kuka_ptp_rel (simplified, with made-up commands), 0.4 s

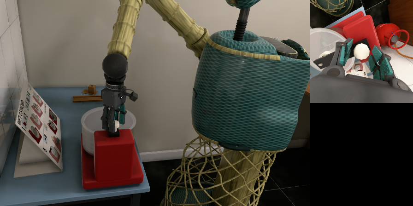R joints 132 -4 60 100 -47 -59 111, 574 255 288, 0 0 -100, 53 85 0, 56. Torso joints 609. Base. Camera 563 1140 861, -14 -87 -47, -99 10 9

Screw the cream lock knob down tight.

PTP_REL {A1 -4.21, A2 2.13, A3 4.38, A4 -0.12, A5 -5.73, A6 -4.18, A7 -26.67}
GRIP(34.3)
